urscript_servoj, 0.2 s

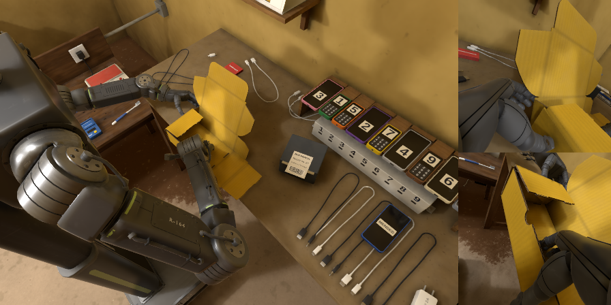R joints 28 41 -71 118 28 -60 28, 347 -57 869, -13 -7 -99, 69 71 -14, 81, tips 13 -8 104, 18 89 104, 2 99 101, -11 91 102, -23 88 86. L joints -1 29 -17 90 100 -42 -8, 447 120 902, -10 -91 -40, -99 11 0, 59, tips 12 -5 104, 18 -77 106, 3 -77 105, -10 -77 102, -23 -76 91. Torso joints 850. Base. Camera 167 -533 1668, 29 46 -84, 77 -64 -9
servoj([0.4831, 0.7118, -1.2456, 2.0516, 0.4844, -1.0508, 0.4900]) # right
rq_move(0) # right
set_thumb([0.013, -0.008, 0.104]) # right
set_index([0.018, 0.089, 0.104]) # right
set_middle([0.002, 0.099, 0.101]) # right
set_ring([-0.011, 0.091, 0.102]) # right
set_little([-0.023, 0.088, 0.086]) # right
servoj([-0.0213, 0.5102, -0.2939, 1.5651, 1.7460, -0.7316, -0.1366]) # left
rq_move(68) # left
set_thumb([0.012, -0.005, 0.104]) # left
set_index([0.018, -0.077, 0.106]) # left
set_middle([0.003, -0.077, 0.105]) # left
set_ring([-0.010, -0.077, 0.102]) # left
set_little([-0.023, -0.076, 0.091]) # left
set_torso([0.850])
set_base([0.000, 0.000, 0.0000])

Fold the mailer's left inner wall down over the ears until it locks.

servoj([0.5004, 0.6864, -1.2665, 1.9959, 0.5521, -1.0947, 0.4654]) # right
rq_move(20) # right
set_thumb([0.012, -0.005, 0.105]) # right
set_index([0.018, 0.089, 0.105]) # right
set_middle([0.006, 0.061, 0.105]) # right
servoj([-0.0669, 0.5274, -0.2911, 1.6176, 1.7484, -0.7353, -0.1382]) # left
rq_move(70) # left
set_thumb([0.015, -0.006, 0.104]) # left
set_middle([0.004, -0.077, 0.105]) # left
set_torso([0.848])
